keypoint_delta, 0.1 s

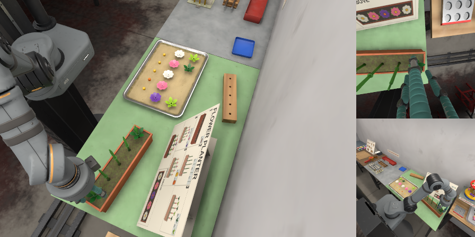R -252 737 132, 0 100 0, 23 0 -97, 60. Base. Camera 871, 3 88 48, 100 -3 0

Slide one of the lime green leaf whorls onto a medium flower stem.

R502452503498500505501500496 B500500500
